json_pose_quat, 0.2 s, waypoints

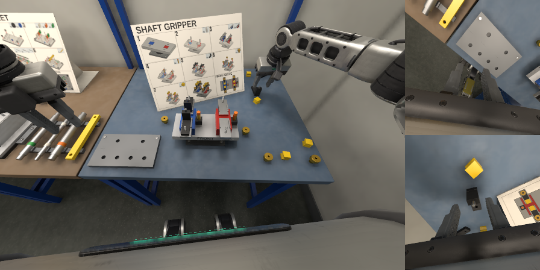R 621 -320 63, 26 -2 -97, 6 100 0, 48. L 345 285 187, 0 0 -100, 37 -93 0, 34. Base. Head -6 54. Camera 112 -7 428, 58 -6 -81, -10 -100 0
{"right": {"position": [0.621, -0.320, 0.063], "rotation": [0.130, 0.032, 0.991, -0.005], "gripper": 0.048}, "left": {"position": [0.345, 0.285, 0.187], "rotation": [0.001, 0.982, 0.187, 0.001], "gripper": 0.034}, "base": [0.000, 0.000, 0.000], "head": [-0.100, 0.949]}

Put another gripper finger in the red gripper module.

{"right": {"position": [0.624, -0.318, 0.045], "rotation": [0.129, 0.029, 0.991, -0.005]}, "left": {"position": [0.346, 0.285, 0.187]}, "head": [-0.100, 0.946]}
